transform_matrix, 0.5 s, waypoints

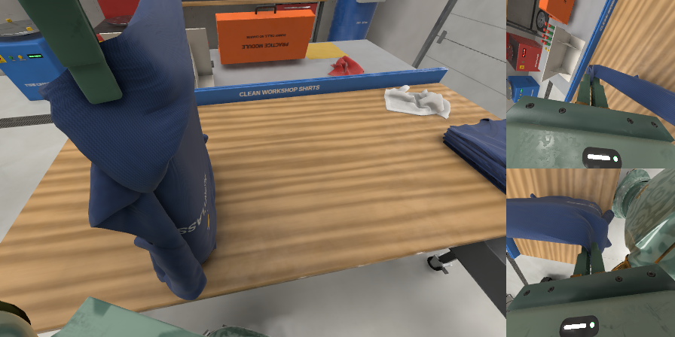R 264 159 1272, 8 13 -99, -70 -69 -15, 5. L 598 317 1321, 64 14 -76, -61 -52 -60, 4. Base. Head 14 49. Camera 156 20 1335, 64 16 -75, 25 -97 0
right matrix: 0.706 -0.703 0.084 0.264 -0.708 -0.694 0.131 0.159 -0.034 -0.152 -0.988 1.272; gripper: 0.005
left matrix: 0.478 -0.606 0.636 0.598 -0.844 -0.518 0.140 0.317 0.245 -0.604 -0.759 1.321; gripper: 0.004
base: 0.000 0.000 0.000
head: 0.249 0.851

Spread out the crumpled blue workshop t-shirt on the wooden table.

right matrix: 0.703 -0.706 0.083 0.280 -0.710 -0.692 0.131 0.124 -0.035 -0.151 -0.988 1.234; gripper: 0.000
left matrix: 0.479 -0.608 0.633 0.616 -0.846 -0.512 0.149 0.282 0.234 -0.607 -0.760 1.282; gripper: 0.002
